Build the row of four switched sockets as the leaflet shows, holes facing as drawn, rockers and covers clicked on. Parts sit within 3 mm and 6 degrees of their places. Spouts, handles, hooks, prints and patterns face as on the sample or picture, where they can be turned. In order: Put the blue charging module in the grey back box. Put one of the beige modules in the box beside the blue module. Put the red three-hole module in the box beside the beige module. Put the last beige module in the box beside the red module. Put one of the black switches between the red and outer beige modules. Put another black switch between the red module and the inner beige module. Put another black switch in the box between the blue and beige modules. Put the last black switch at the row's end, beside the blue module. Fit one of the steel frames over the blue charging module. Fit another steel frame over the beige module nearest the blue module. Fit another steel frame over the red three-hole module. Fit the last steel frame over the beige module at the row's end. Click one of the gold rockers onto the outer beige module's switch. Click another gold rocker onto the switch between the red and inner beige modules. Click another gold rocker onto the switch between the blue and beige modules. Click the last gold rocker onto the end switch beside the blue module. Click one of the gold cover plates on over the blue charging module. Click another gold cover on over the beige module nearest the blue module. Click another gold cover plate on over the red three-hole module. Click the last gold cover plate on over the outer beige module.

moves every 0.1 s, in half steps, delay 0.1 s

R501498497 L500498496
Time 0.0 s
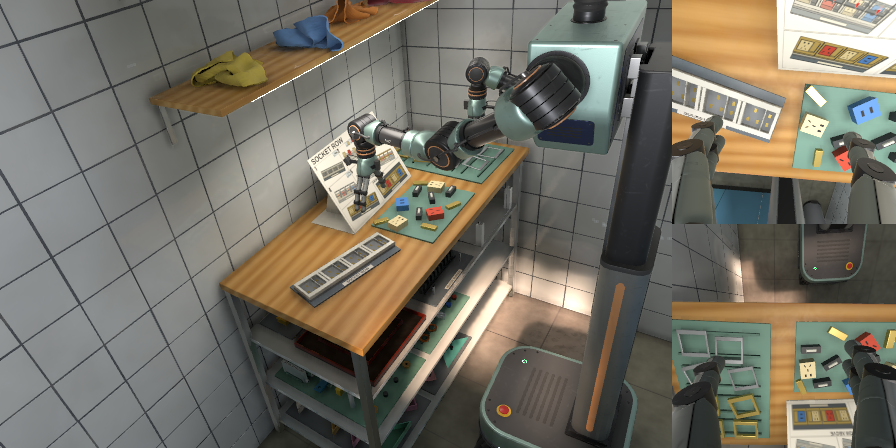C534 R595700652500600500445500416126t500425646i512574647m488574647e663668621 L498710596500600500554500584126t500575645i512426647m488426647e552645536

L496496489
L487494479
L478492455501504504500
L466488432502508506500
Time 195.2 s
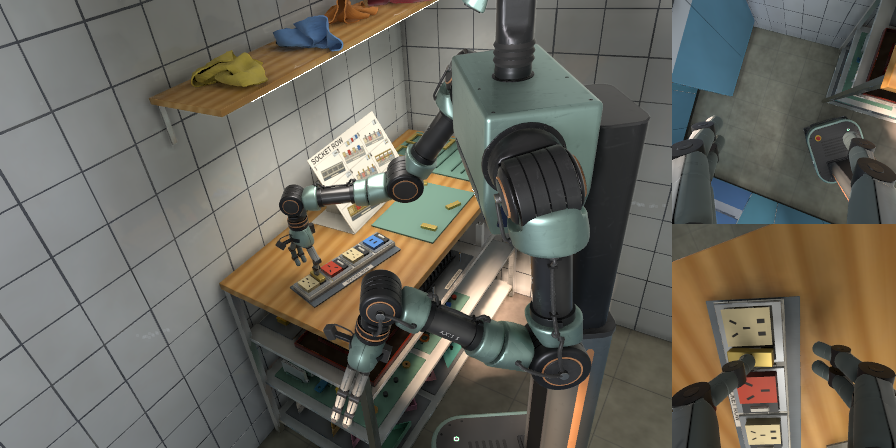C534 R444736548500600499436500577062t500459645i512539647m488539647e522666539 L482698404470595501537511592126t500575645i512426647m488426647e570678397

R504532500
hold
R504524500t500501502
R506512500
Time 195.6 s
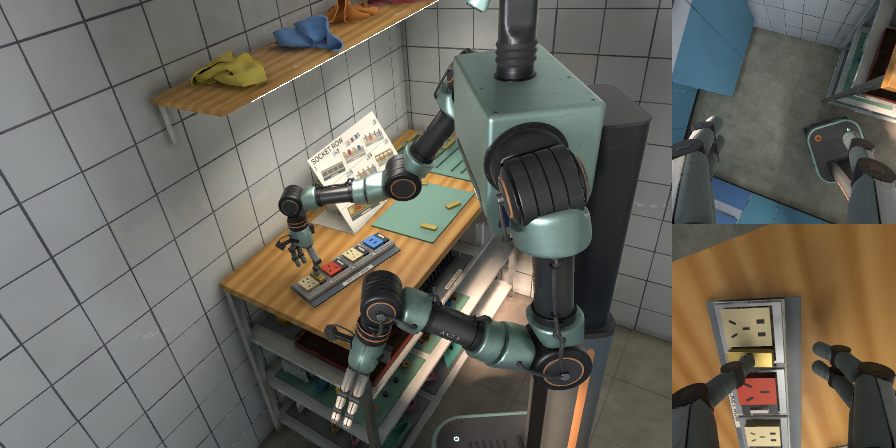C534 R444737548501600498436502577062t500459644i512539647m488539647e520665539 L482698403470595501537511592126t500575645i512426647m488426647e569678397

R506502500
R506494500t500501502
R509490494
R514490488
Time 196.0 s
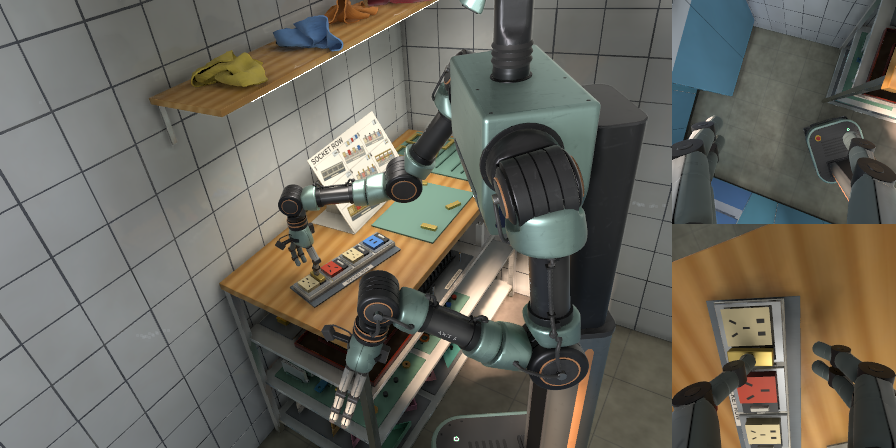C534 R444736548501600499436501577062t500460646i512539647m488539647e522666539 L481698404470596501537511592126t500575645i512426647m488426647e569679397

R522492478t500500499
R530496467501500502500
R529502465
R522508474
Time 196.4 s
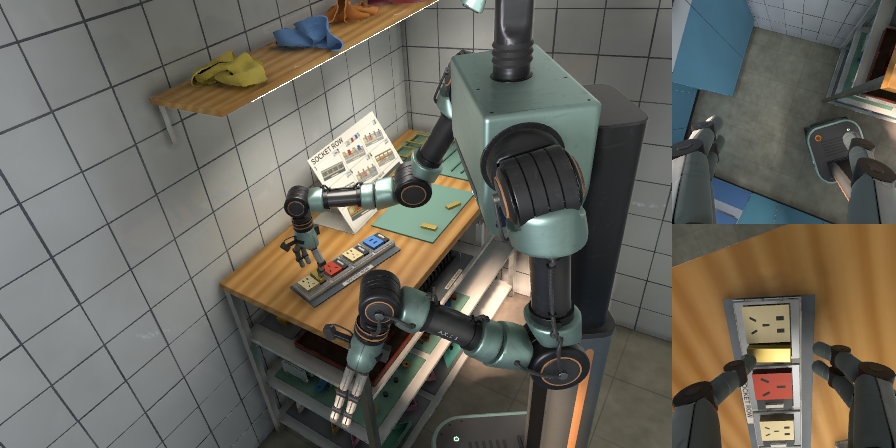C534 R449735543500600500436500577061t500460646i512539647m488539647e527670537 L482698404470596501537511592126t500575645i512426647m488426647e570678397

R510514487
R505520496
R502516499
hold
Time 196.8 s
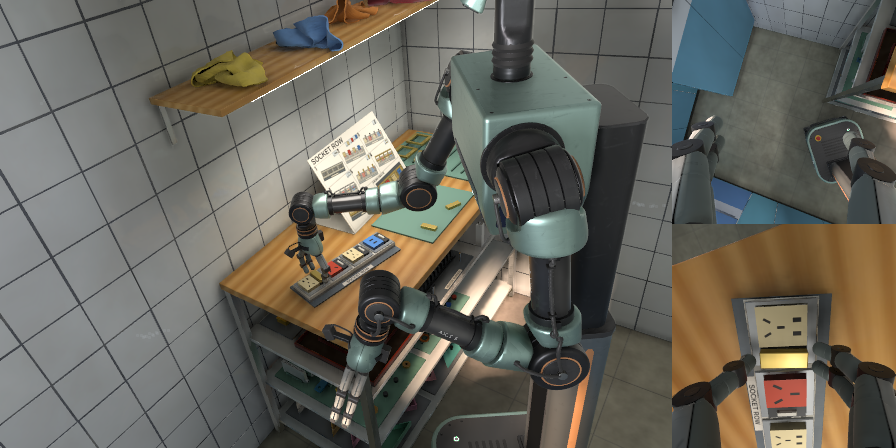C534 R451739541500600500436500577061t500460646i512539647m488539647e530671534 L481698404470596501537511592126t500575645i512426647m488426647e569678397

R502500499
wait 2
Rt500505500i500495500m500495500
hold
Rt500505500i500495500m500495500
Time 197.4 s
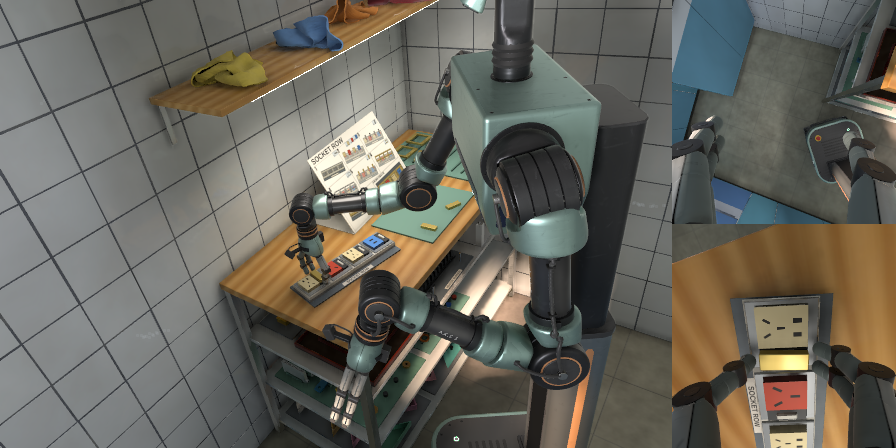C534 R451739541500600500436500577060t500461646i512539647m488538647e530671534 L481698404470596501537511592126t500575645i512426647m488426647e569678397

Rt500505499m500496499
Rt500517496i500487498m500487497
Rt500525493i500482496m500481496
Rt500522494i500484496m500483496
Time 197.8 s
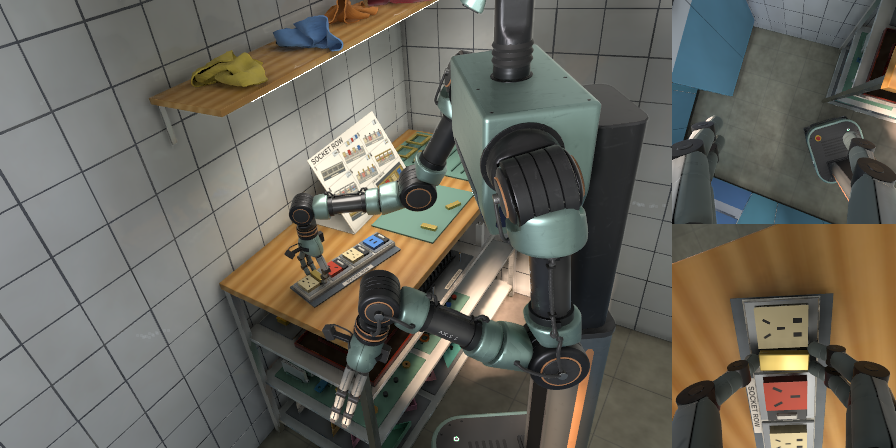C534 R451739541500600500436500577050t500466645i512533646m488533646e530671534 L481698404470596501537511592126t500575645i512426647m488426647e569678397

Rt500519495i500486497m500485497
R503496501t500514497i500490498m500489498
R503494501t500510498i500493499m500492499
R503492501t500508499i500495500m500494500
Rt500506499i500496499m500495499
Rt500505499i500497499m500495499
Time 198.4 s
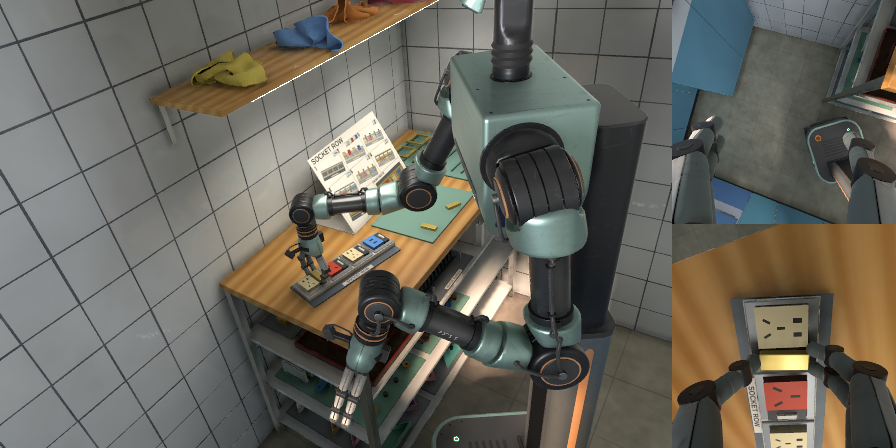C534 R451739541500600500436500577049t500467645i512532647m488533647e530671534 L481698404470596501537511592126t500575645i512426647m488426647e569678397

Rm500496499
Rt500505499
Rt500502500i500499500m500498500
Rt500501500i500500501m500499500
Rt500499500i500501500m500501500
Rt500498500i500503500m500503500
R502498499t500496500i500504500m500504500
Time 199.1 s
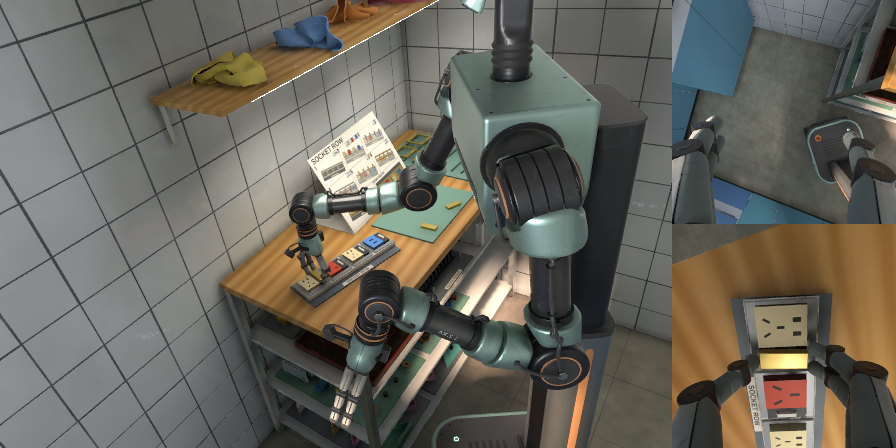C534 R451739541499600500436500577052t500465646i512534647m488534647e530671534 L481698404470596501537511592126t500575645i512426647m488426647e570678397

Rt500493500i500506500m500506500
Rt500495500
hold
hold
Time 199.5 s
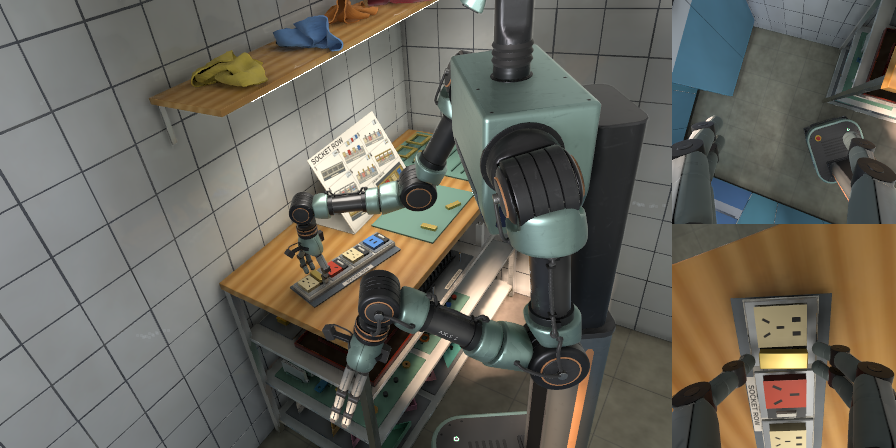C534 R451739541500600500436500577063t500459646i512539647m488540647e530671534 L481698404470596501537511592126t500575645i512426647m488426647e570678397

hold
R502490499
R502476499
R503464501
R503460501
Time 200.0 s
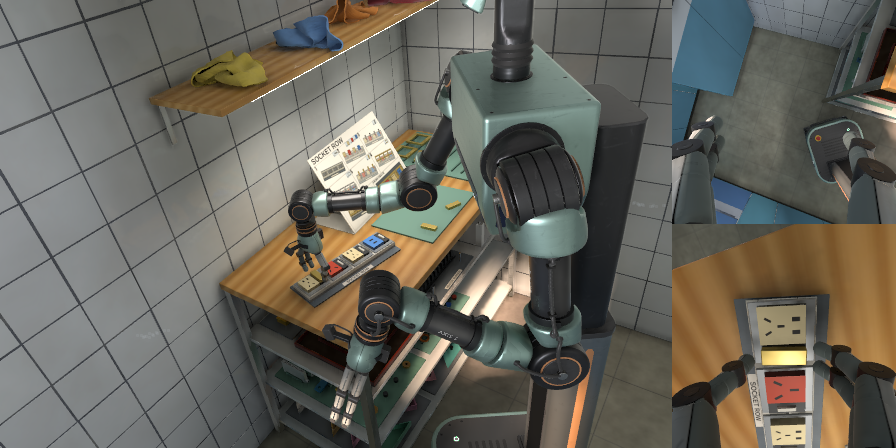C534 R451736541499600500436500577064t500459646i512540647m488540647e530671535 L481698404470596501537511592126t500575645i512426647m488426647e569678397

R502470499
R502484499
hold
hold
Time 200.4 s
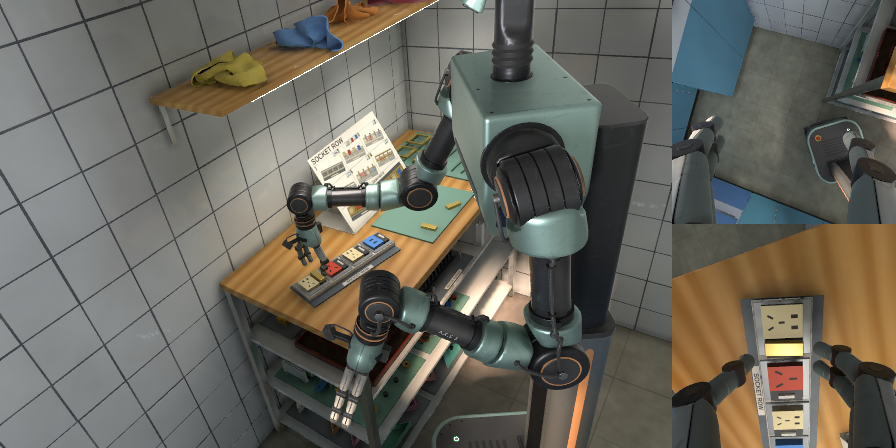C534 R451731541499600500436500577064t500459646i512540647m488540647e531672535 L481698404470596501537511592126t500575645i512426647m488426647e570678397

hold
B498497499
B492487495
B484474490
B476461485
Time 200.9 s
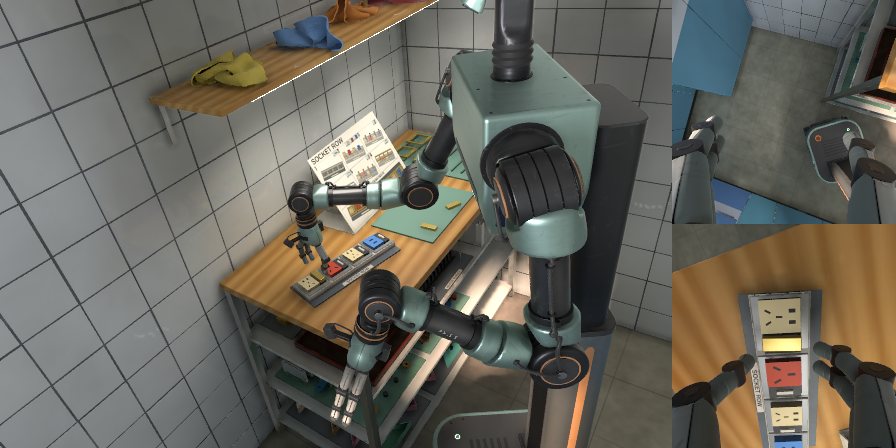C534 R453731544500600501437499578064t500459646i512540647m488540647e532671537 L482699406471596502538510592126t500575645i512426647m488426647e570678399

B471454482
B468451480
B470454481
B476462485
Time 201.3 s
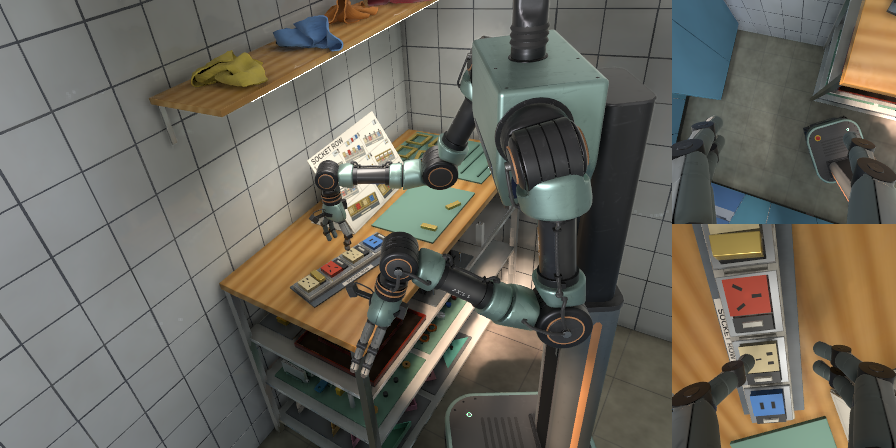C534 R472731572499600500442500581064t500459646i512540647m488540647e548672558 L494698433470595502543511590126t500575645i512426647m488426647e580678418

B484474490
B492487495
hold
hold
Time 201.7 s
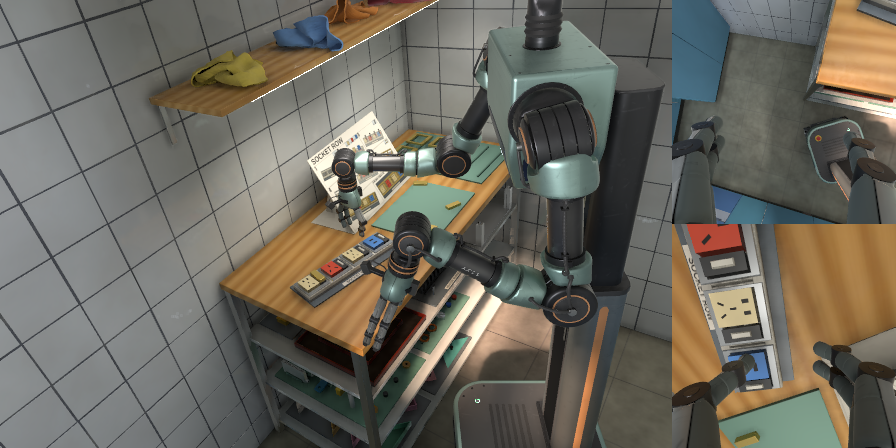C534 R481731584499600500444500583064t500459646i512540647m488540647e559671570 L499698445470595503545511589126t500575645i512426647m488426647e586678429

hold
hold
hold
hold
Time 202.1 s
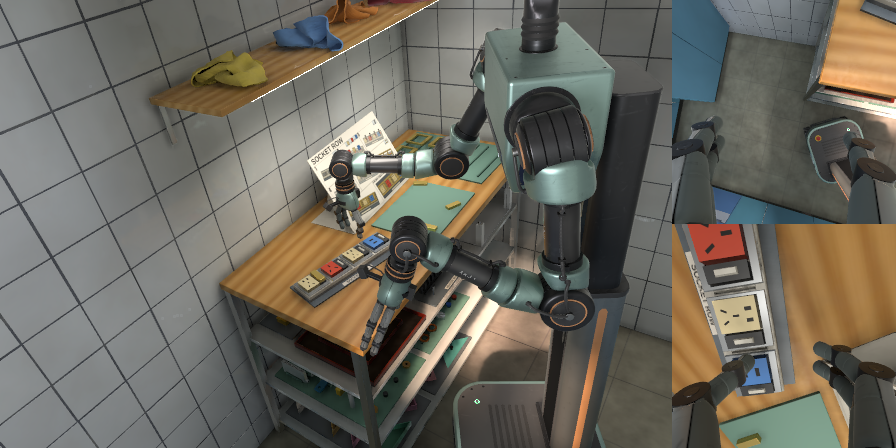C534 R480731582500600500444500583064t500459646i512540647m488540647e559671570 L498698443471596503545511589126t500575645i512426647m488426647e585678429

hold
hold
hold
hold
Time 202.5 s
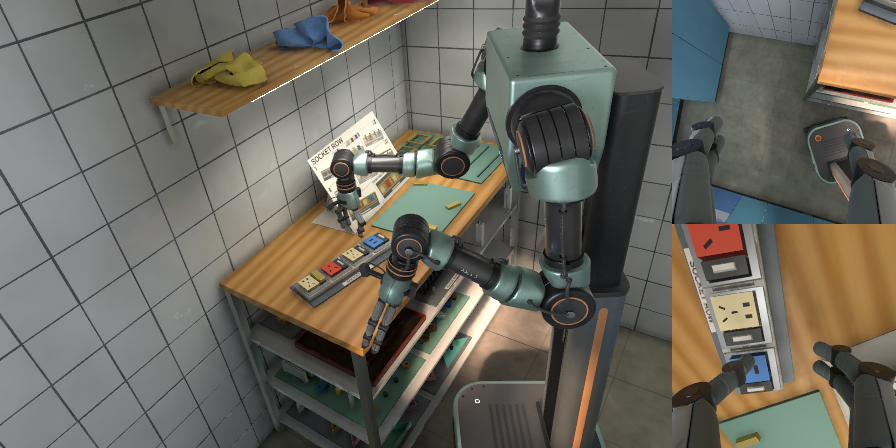C534 R480731583500600500444500583064t500459646i512540647m488540647e559671570 L499698444471596503545511589126t500575645i512426647m488426647e586678429

R516498502
R533498506500498500500
R557498514500494500500
R576498517500488500500
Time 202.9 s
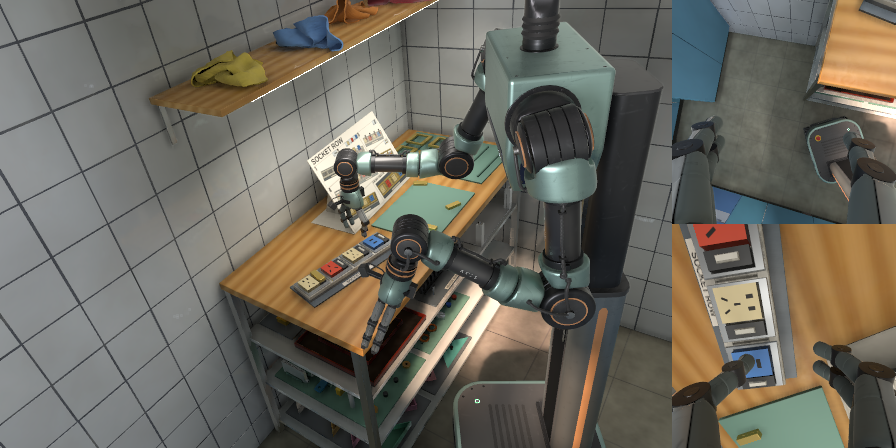C534 R484731584500600500443500582064t500459646i512540647m488540647e562673571 L498698444471596503545511589126t500575645i512426647m488426647e586678429

R592500521500484500500
R598498523500482500500
R602498524500482500500
R601498522499482498500
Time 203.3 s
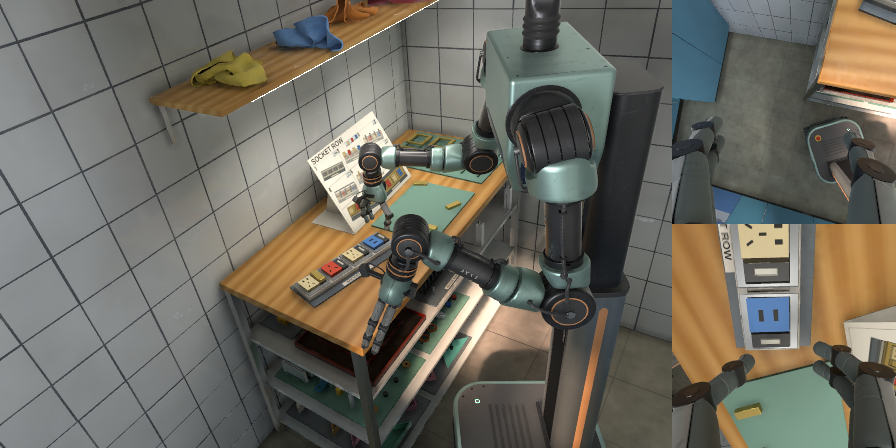C534 R503731588499600500433499575064t500459646i512540647m488540647e580675578 L499698444471596503545511589126t500575645i512426647m488426647e586678429

R602500524499482498500
R600500523500482500500
R600504523500480500500
R597508522499482498500
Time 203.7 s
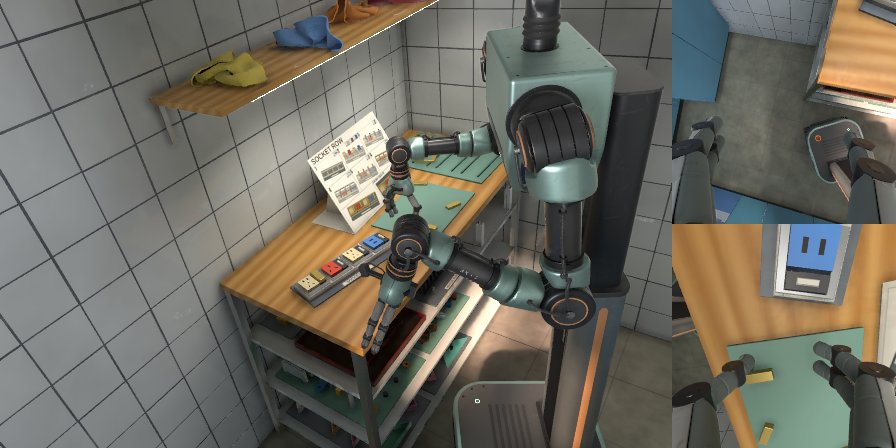C534 R524731593499600501424499565064t500459646i512540647m488540647e602670591 L499698444471596503545511589126t500575645i512426647m488426647e585678429

R587518519499486498500
R568526514500490500500
R542526509500494500500
R521522504
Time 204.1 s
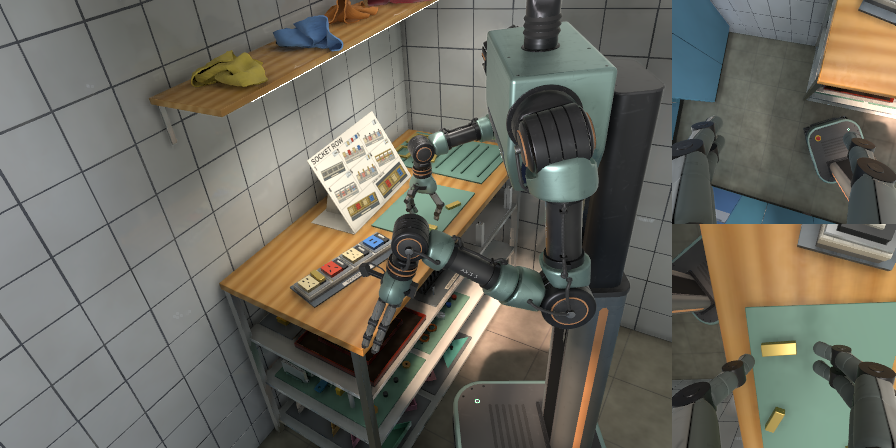C534 R541735597500600500418500557064t500459646i512540647m488540647e617659602 L499698444471595503545511589126t500575645i512426647m488426647e585678429

R507516501
R502510499
R502504499
R502500499
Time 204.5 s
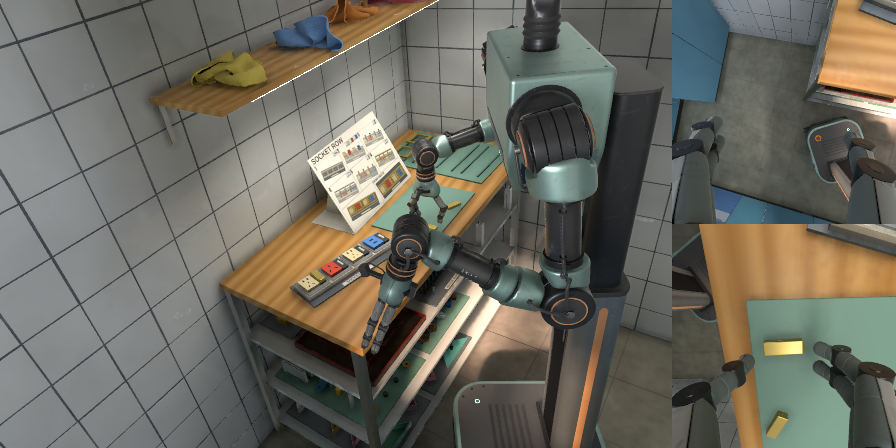C534 R542739597500600500418500557064t500459646i512540647m488540647e619659601 L499698444471596503545511589126t500575645i512426647m488426647e585678429

hold
hold
R499508498500498500500
R499518496498496501500
R500524496
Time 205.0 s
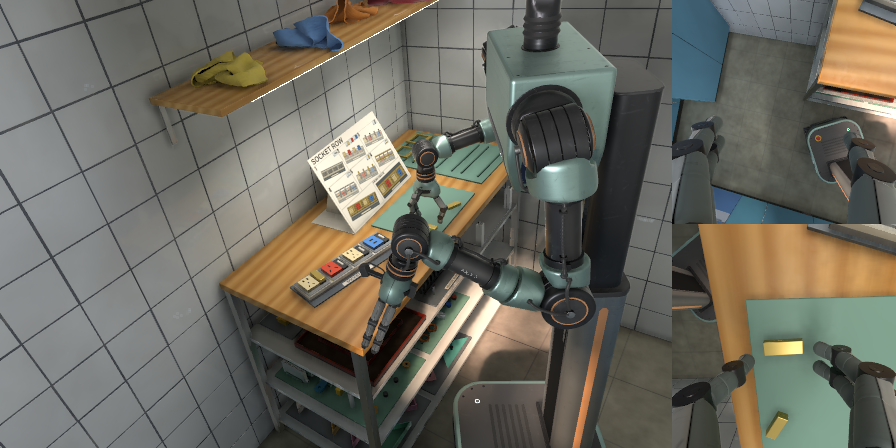C534 R542739597500600500417500556064t500459646i512540647m488540647e619659600 L499698444471595503545511589126t500575645i512426647m488426647e585678429

R501524497
R502522499
R502518499
R502510499
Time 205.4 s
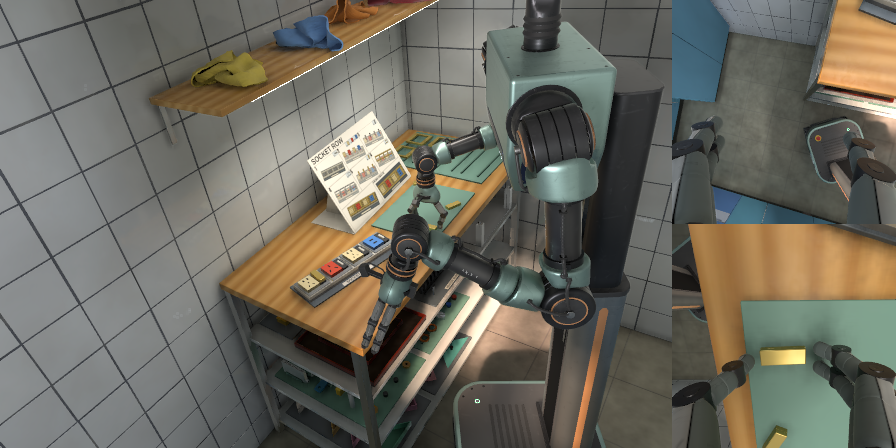C534 R542745597500600499417500555064t500459646i512540647m488540647e618662597 L499698444471596503545511589126t500575645i512426647m488426647e585678429

hold
hold
hold
Rt500504500i500496500m500496500
Rt500505500i500495500m500495500
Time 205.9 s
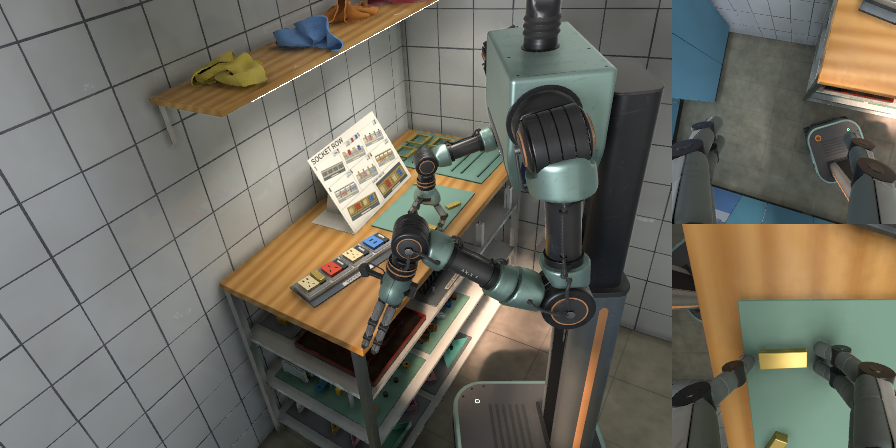C534 R542746597500600500417500555064t500459646i512540647m488540647e618663596 L499698444471596503545511589126t500575645i512426647m488426647e585678429

Rt500505500i500495500
Rt500505500i500495500m500495500
Rt500505499i500496499
Rt500519495i500486497m500485497
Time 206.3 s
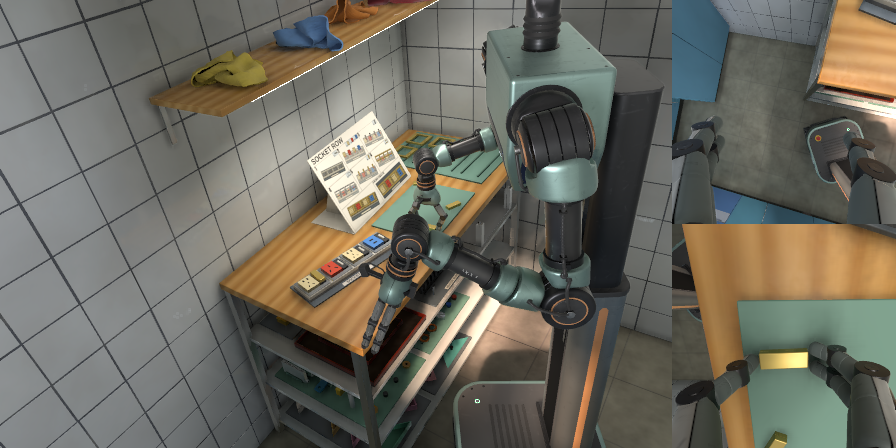C534 R542746597500600500417500555053t500464646i512534647m488535647e618663596 L499698444471596503545511589126t500575645i512426647m488426647e585678429

Rt500529490i500477494m500477494
Rt500526492i500479495m500479495
R499496498t500522494i500482496m500482496
R499484498t500516497i500487498m500487498
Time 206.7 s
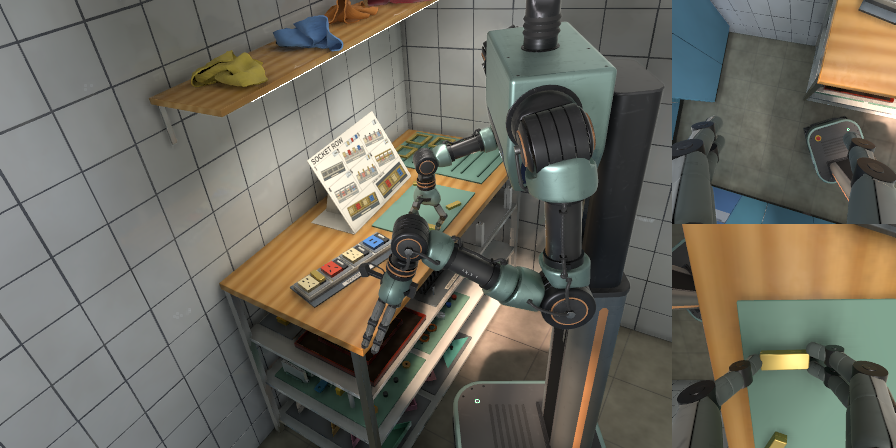C534 R542746597500600499417500555047t500468645i512532646m488533646e618663596 L499698444471596503545511589126t500575645i512426647m488426647e585678429

R497468497t500512498i500490499m500490499
R487446490500502500500t500509499i500492499m500492499
R468432480500504500500t500507499i500494499m500494499
R444440467500506500500t500506499i500495499m500495499
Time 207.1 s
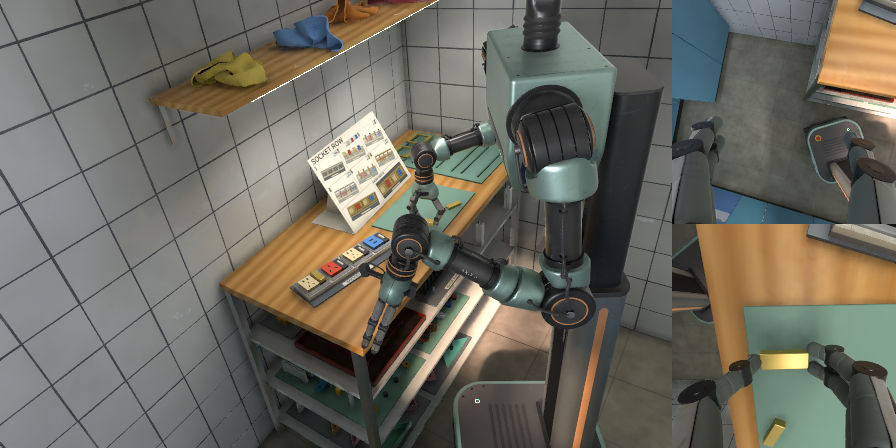C534 R540738596500600499417500556049t500467645i512532647m488533647e618661598 L499698444471595503545511589126t500575645i512426647m488426647e585678429

R424460455500510500500t500505499i500496499m500496499
R412478447500512500500
R409490444502512499500
R409496444502510499500t500508498i500494499m500494499
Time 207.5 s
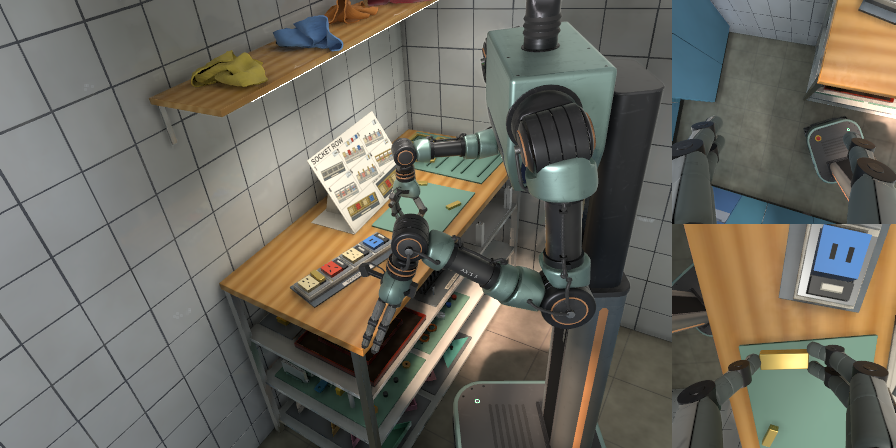C534 R523731586500600499422500562050t500466645i512533646m488533646e606671588 L499698444471596503545511589126t500575645i512426647m488426647e585678429

R409498444500510500500t500510498i500493499m500493499
R407498445500512500500i500492499
R409498446501512502500
R409498446501512502500
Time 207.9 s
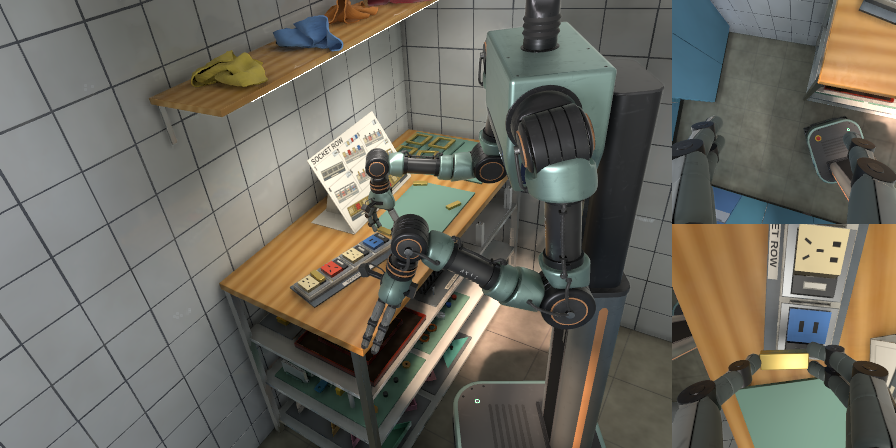C534 R503731575500600500427500568049t500467645i512533646m488533646e585678568 L499698444471596503545511589126t500575645i512426647m488426647e586678429

R409498446501512502500
R410498448500512500500t500508499i500494499m500494499
R413498449500512500500t500507499
R421496452501510502500
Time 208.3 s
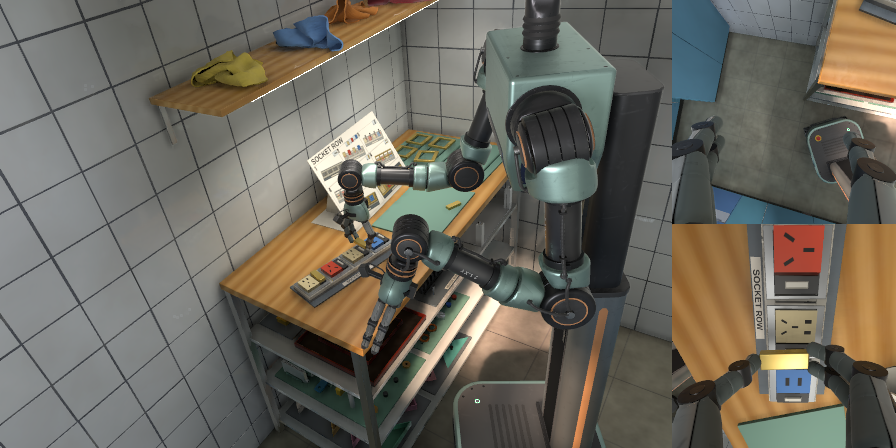C534 R484731563501600500433501575049t500467645i512533646m488533646e565675556 L499698444471596503545511589126t500575645i512426647m488426647e586678429

R432496458501506502500
R449498471m500495499
R468498480
R483498490
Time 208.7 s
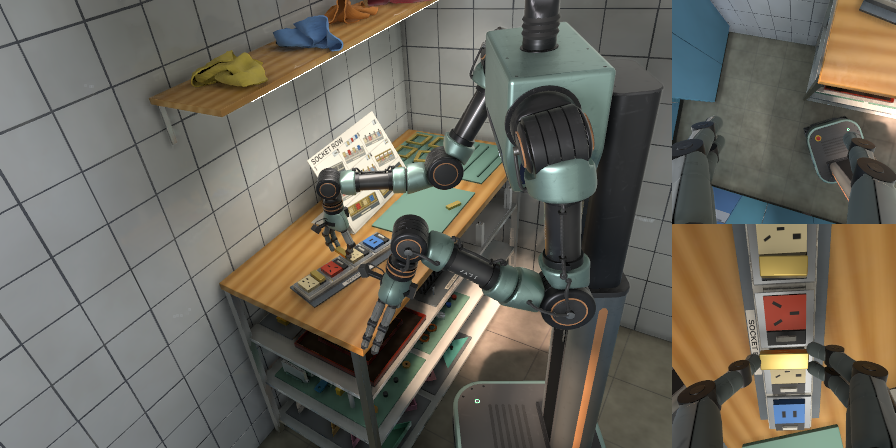C534 R470731555500600500436500577049t500466645i512533646m488533646e550668551 L498698444471596503545511589126t500575645i512426647m488426647e586678429

R491498495
R497498499
hold
R502498499
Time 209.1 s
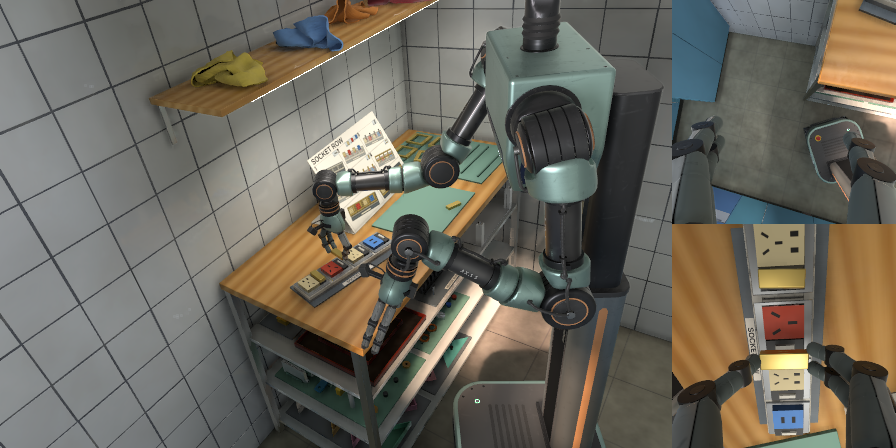C534 R468731554500600500436500577049t500466645i512533646m488533646e547667550 L499698444471596503545511589126t500575645i512426647m488426647e586678429

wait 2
R503506501
R503514501500498500500
R501518502
R501516502
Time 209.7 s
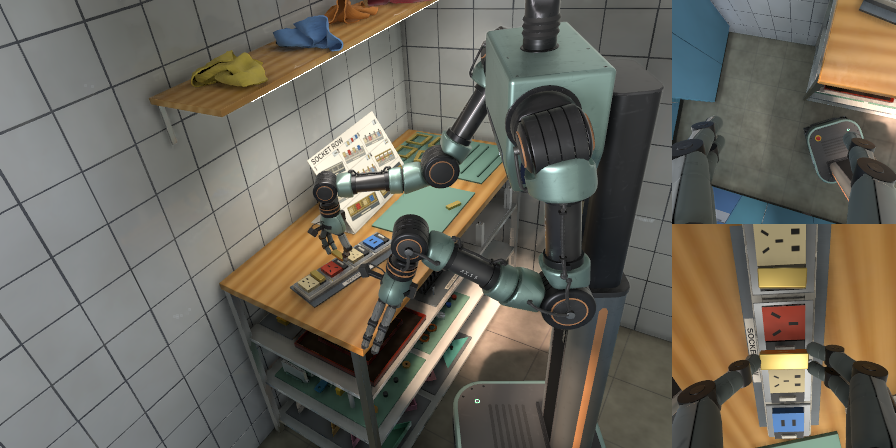C534 R468733554500600500436500577049t500466645i512533646m488533646e547667550 L499698444471596503545511589126t500575645i512426647m488426647e586678429

R503516501
R502516499
R502516499
R503512501
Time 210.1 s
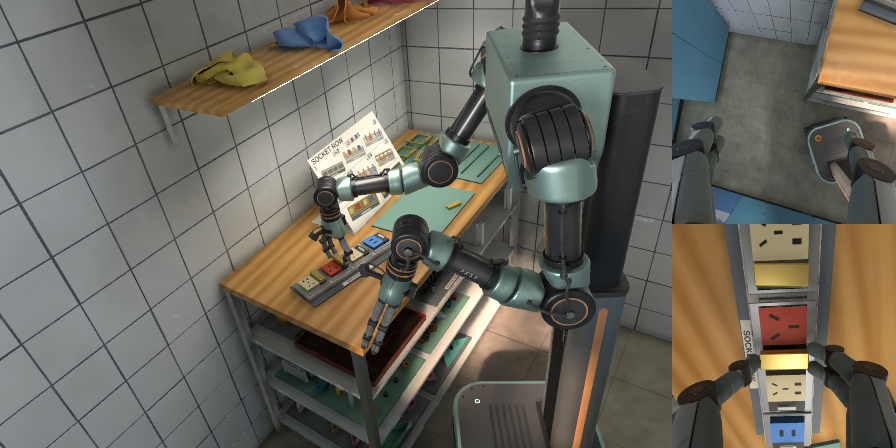C534 R468737554500600500435500576049t500466645i512533646m488533646e546666551 L499698444471596503545511589126t500575645i512426647m488426647e586678429

R503506501
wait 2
Rt500505499i500496499m500496499
Rt500502500i500499500m500499500
Rt500499500i500501500m500501500
Rt500498500i500502500m500502500
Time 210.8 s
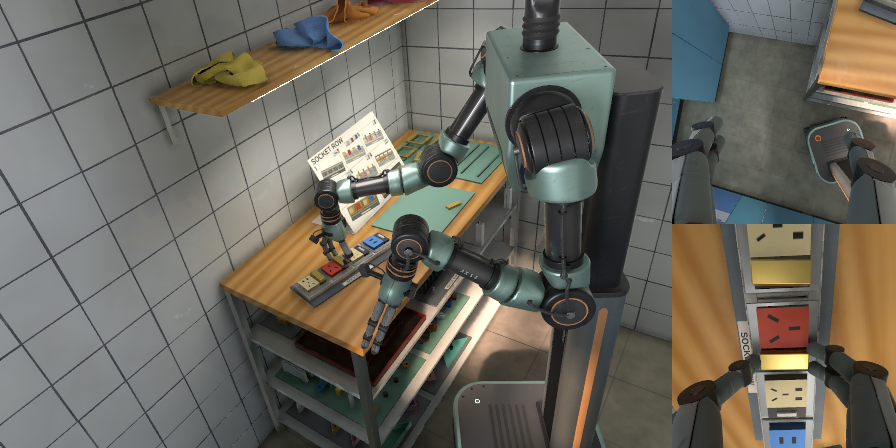C534 R468738554500600500436500576050t500466646i512533647m488534646e546666551 L499698444471596503545511589126t500575645i512426647m488426647e586678429

Rt500497500i500503500m500503500
Rt500496500i500504500m500504500
Rt500495500i500504500
hold
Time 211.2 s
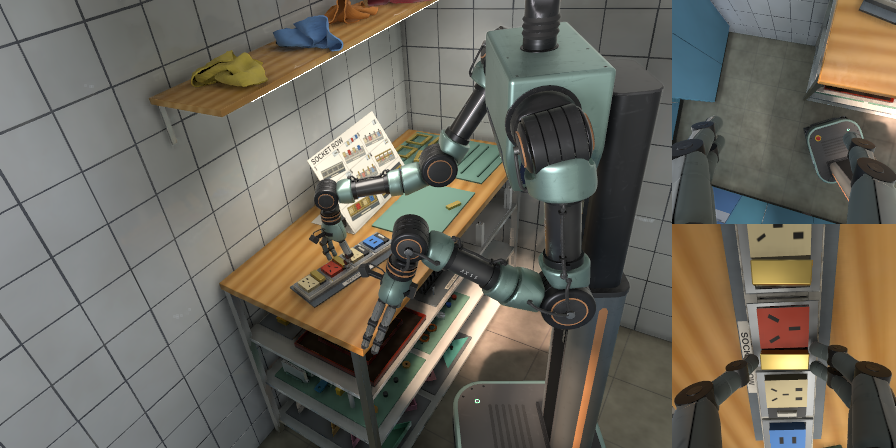C534 R468738554500600500436500576057t500463646i512536647m488537646e546666551 L499698444471596503545511589126t500575645i512426647m488426647e586678429

Rt500498500i500502500
hold
hold
R503490501
R501482502
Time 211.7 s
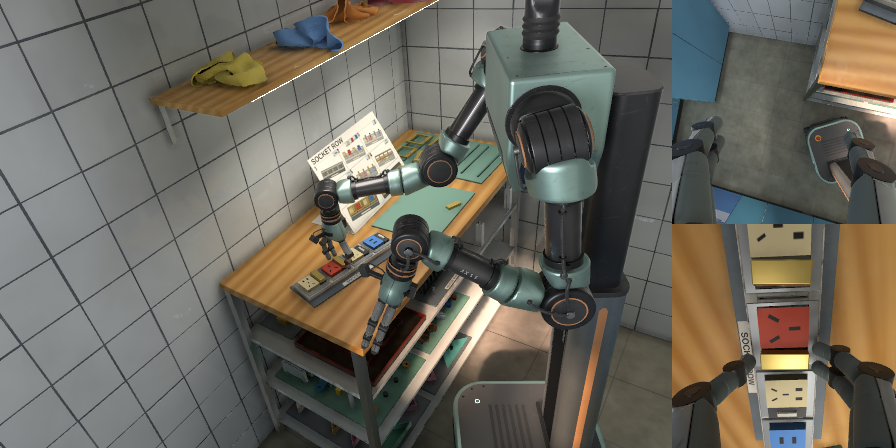C534 R468738554500600500436500576061t500460646i512538647m488538646e546666551 L499698444471596503545511589126t500575645i512426647m488426647e586678429

R499480507
R493484516498504501500
R483490528
R475496536
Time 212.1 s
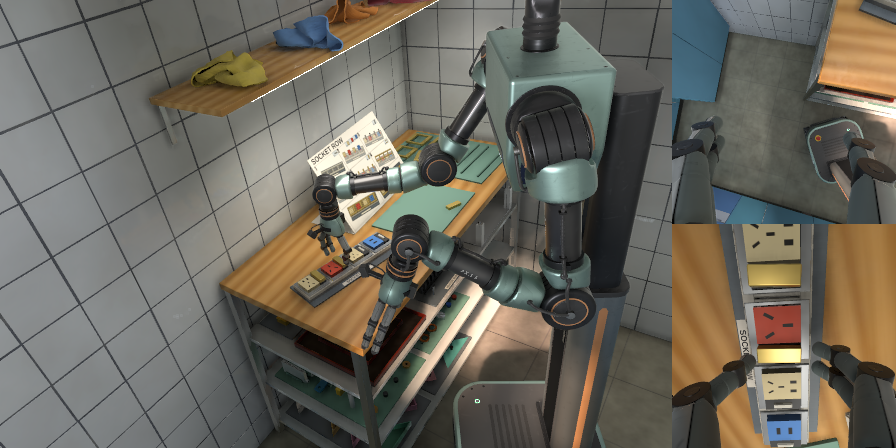C534 R467735557500600499437500577061t500460646i512538647m488538646e546666552 L499698444471595503545511589126t500575645i512426647m488426647e586678429

R476500531
R483502522
R493504509
R501506502
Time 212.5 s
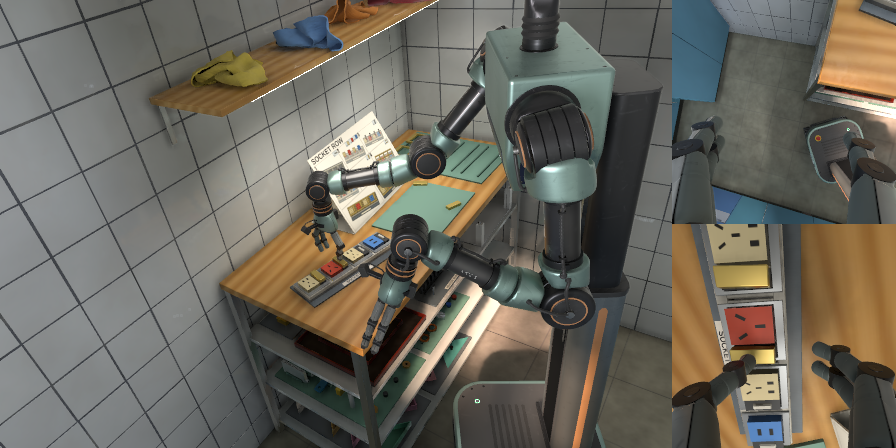C534 R462736562500600499437501578061t500460646i512539647m488538646e540662557 L498698444471596503545511589126t500575645i512426647m488426647e586678429

R504512499
R504520499
R504526500
R503532501503500501500
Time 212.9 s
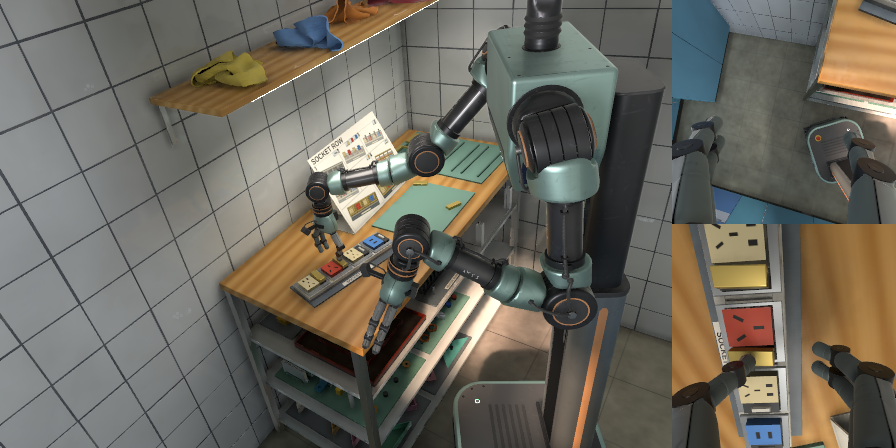C534 R462736562500600499437501577061t500460645i512539647m488538646e539660557 L499698443470595503545511589126t500575645i512426647m488426647e586678429

hold
hold
R506518498t500501502
R506506498
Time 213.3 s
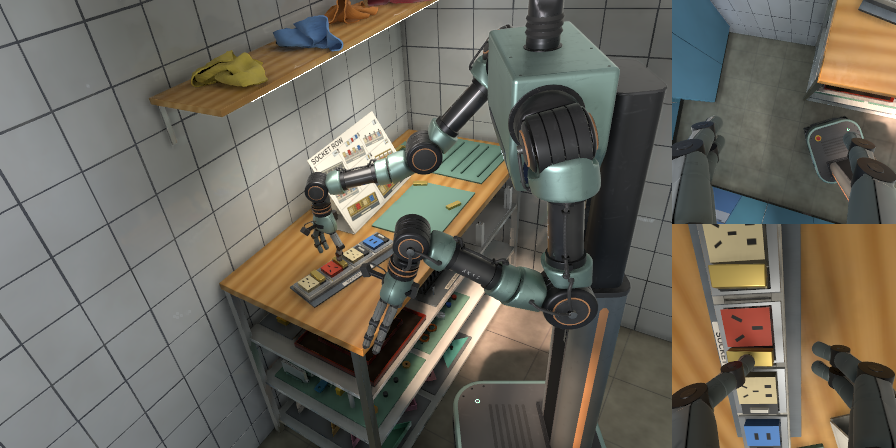C534 R461737563501600498436502577062t500459644i512539647m488538646e537659558 L499698444470595503545511589126t500575645i512426647m488426647e586678429

R506498498
R506492498
R512490491t500500501
R517490484
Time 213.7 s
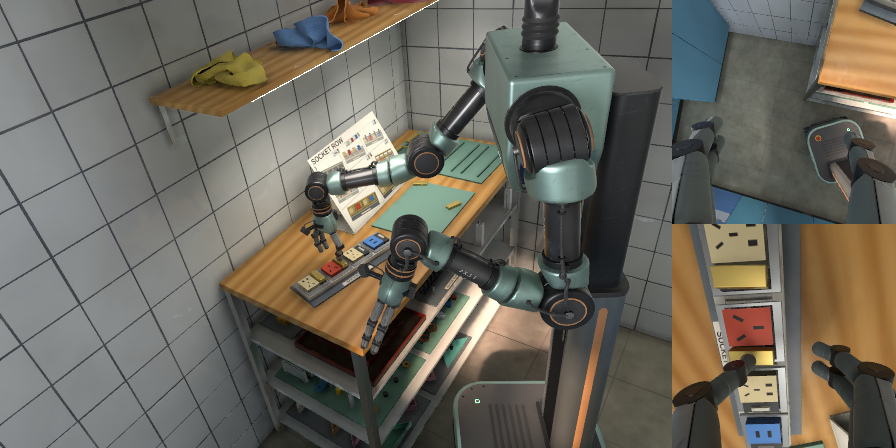C534 R462736562500600499437501577061t500460646i512539647m488538646e539661557 L498698444471596503545511589126t500575645i512426647m488426647e585679429

R526494473t500500499
R531498464
R527504470
R517510483
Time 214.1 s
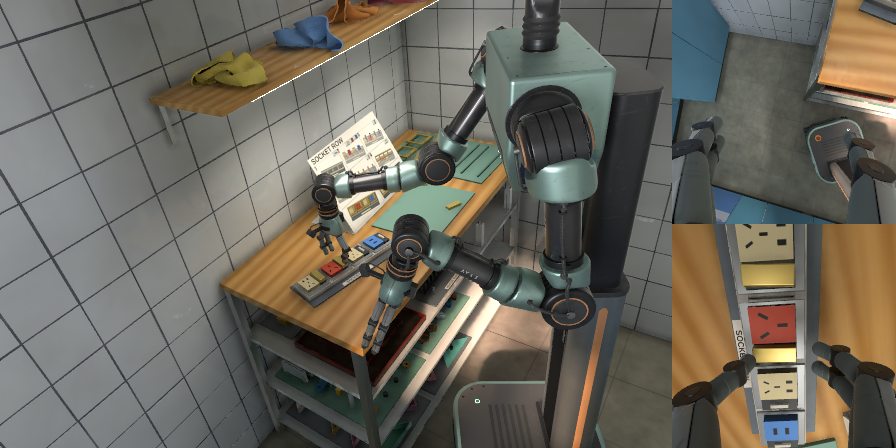C534 R467735556499600500437500577061t500460646i512539647m488538646e545665553 L499698444471596503545511589126t500575645i512426647m488426647e586678429

R508518493
R504522499
hold
R503502501
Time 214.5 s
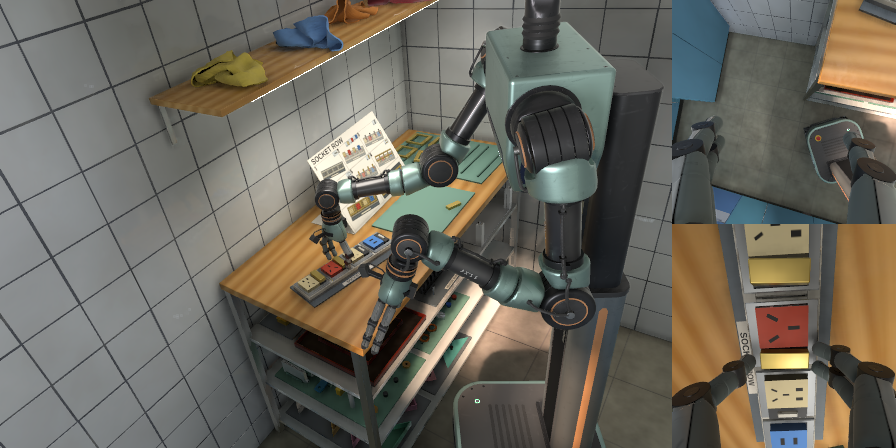C534 R468739555500600500437500577061t500460645i512539647m488538646e547666551 L498698444471596503545511589126t500575645i512426647m488426647e586678429

hold
hold
Rt500505500i500495500m500495500
hold
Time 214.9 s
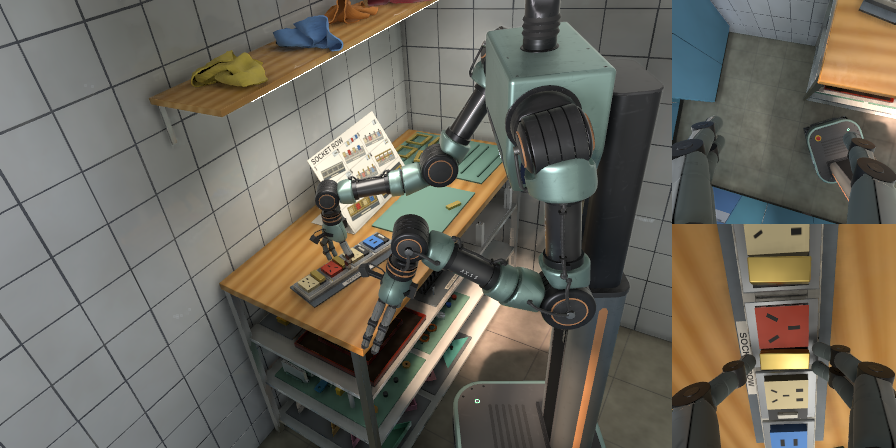C534 R468739555500600500437500577061t500460645i512539647m488538646e547666551 L499698444471595503545511589126t500575645i512426647m488426647e586678429

Rt500505500i500495500
Rt500505500i500497500m500497500
Rt500517496i500487498m500487498
Rt500527492i500479495m500479495
Rt500525492
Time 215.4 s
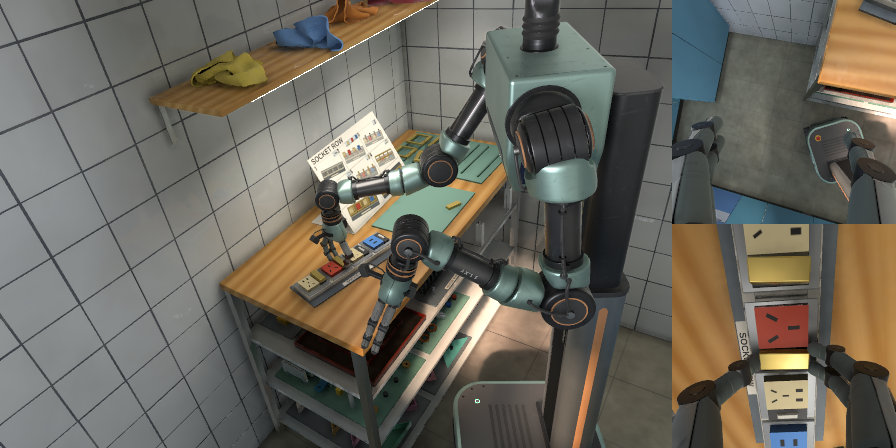C534 R468739555500600500437500577049t500467645i512533647m488533646e547666551 L499698444471596503545511589126t500575645i512426647m488426647e586678429

Rt500521494i500483496m500483496
R503496501t500515497i500488498m500487498
R503494501t500511498i500491499m500490499
R503492501t500508499i500493499m500492499
Rt500507499i500494499m500494499
Rt500505499i500495499m500495499
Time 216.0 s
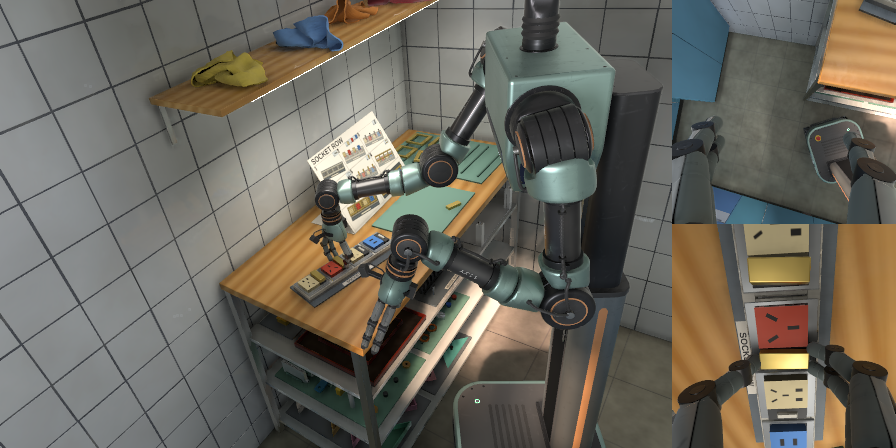C534 R468739555500600500437500577049t500467646i512533647m488533647e547666551 L498698444471596503545511589126t500575645i512426647m488426647e586678429

Rt500505499i500496499m500496499
Rt500504499
Rt500502500i500498500m500498500
Rt500501500i500499500m500499500
Rt500499500i500501500m500501500
Rt500498500i500503500m500503500
Rt500496500i500504500m500504500
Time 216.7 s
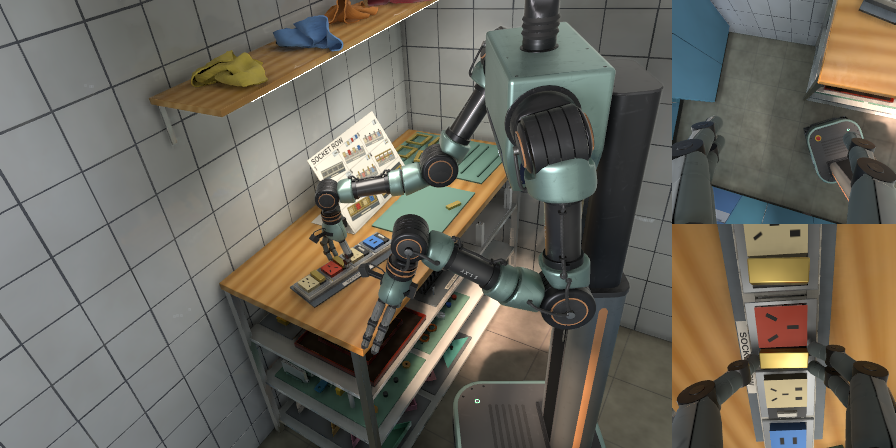C534 R468739555499600500437500577052t500465646i512534647m488534647e547666551 L499698444471596503545511589126t500575645i512426647m488426647e586678429

Rt500493500i500506500m500506500
Rt500495500
hold
hold
